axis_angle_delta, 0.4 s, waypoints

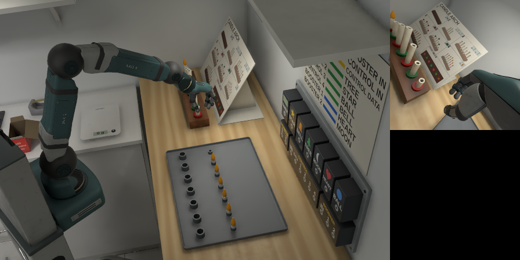R 600 -92 154, 2 0 -100, 98 -20 2, 26, tips 15 26 125, 24 67 125, 6 67 125. Base. Camera -260 -1078 1131, 49 59 -64, 73 -68 -7

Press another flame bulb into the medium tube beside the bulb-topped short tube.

position: -8.0 -13.0 -7.1; rotation: 0.02 0.08 -1.00 15.8; gripper: 2.5; thumb: -0.1 0.1 0.0; middle: 0.0 -0.1 0.0
base: 0.0 0.0 0.0
